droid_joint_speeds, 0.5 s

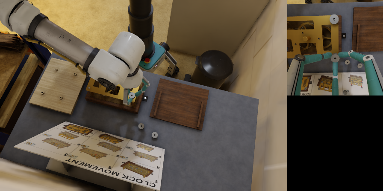R joints 58 94 -79 105 -94 70 -159, 347 -497 111, 0 0 -100, 99 -16 0, 19, tips 0 -16 199, 14 8 199, -13 8 199. Torso joints 517. Base. Camera 573 -717 872, -23 30 -93, 79 61 0

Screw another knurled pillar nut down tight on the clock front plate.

[-0.02, -0.01, -0.02, -0.01, -0.02, -0.04, 0.01, 0.98, 0.000, 0.000, 0.000, 0.000, 0.000, 0.000, 0.000, 0.000, 0.000, 0.000, 0.000, 0.000, 0.000]
